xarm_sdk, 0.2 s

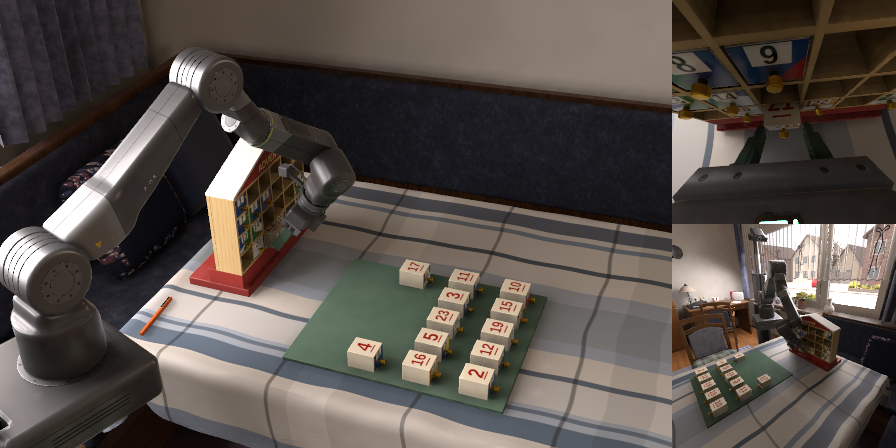R 644 61 81, -19 55 -81, 94 33 0, 53. Base. Camera -463 -1225 1134, 60 61 -52, 69 -72 -5
arm.set_servo_cartesian([643.6, 60.8, 81.5, 179.9, -35.4, 109.5])
arm.set_gripper_position(406)
base.move(0.0, 0.0, 0.0)

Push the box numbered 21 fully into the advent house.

arm.set_servo_cartesian([646.8, 51.6, 80.7, 179.9, -35.4, 109.6])
base.move(-0.2, -0.1, 0.0)
